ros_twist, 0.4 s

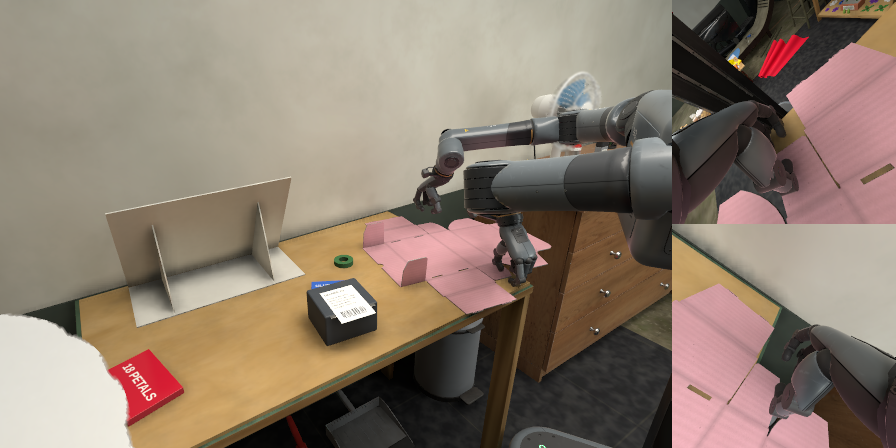R 575 -403 53, -13 10 -99, 73 -67 -16, 21, tips 17 21 108, 26 72 109, 6 44 75, -13 40 67. L 308 -152 11, 12 -11 -99, 72 -68 16, 21, tips 17 -20 107, 26 -71 108, 6 -44 75, -13 -40 67. Base. Camera 291 859 592, 41 -82 -41, -90 -43 -3

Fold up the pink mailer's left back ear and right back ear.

right_twist: {linear: {x: 0.000, y: 0.003, z: -0.050}, angular: {x: 0.00, y: 0.00, z: 0.00}}
right_gripper: {position: 0.021}
right_thumb: {thumb_x: 0.000, thumb_y: 0.000, thumb_z: 0.000}
right_index: {index_x: 0.000, index_y: 0.000, index_z: 0.000}
right_middle: {middle_x: 0.000, middle_y: 0.000, middle_z: 0.000}
right_ring: {ring_x: 0.000, ring_y: 0.000, ring_z: 0.000}
left_twist: {linear: {x: 0.005, y: 0.000, z: 0.006}, angular: {x: 0.00, y: 0.00, z: 0.00}}
left_gripper: {position: 0.022}
left_thumb: {thumb_x: 0.000, thumb_y: 0.000, thumb_z: 0.000}
left_index: {index_x: 0.000, index_y: -0.003, index_z: 0.001}
left_middle: {middle_x: 0.000, middle_y: 0.000, middle_z: 0.000}
left_ring: {ring_x: 0.000, ring_y: 0.000, ring_z: 0.000}
cmd_vel: {linear: {x: 0.000, y: 0.000}, angular: {z: 0.000}}
